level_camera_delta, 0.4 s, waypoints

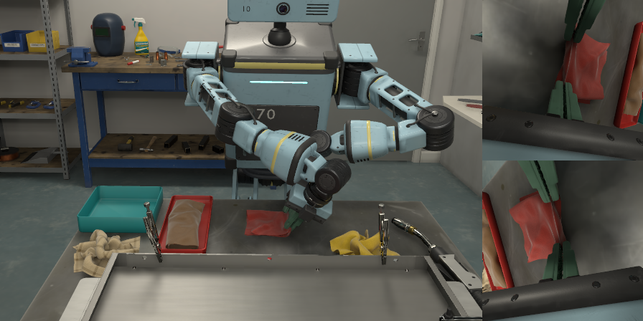R 137 630 1150, -42 83 36, 89 46 -3, 4. L 139 629 1238, -44 82 -36, -89 -46 4, 2. Base. Camera 659, 0 36 93, 100 -1 0

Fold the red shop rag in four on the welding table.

R501501500499500500496 L502501500500500501498 B500500500
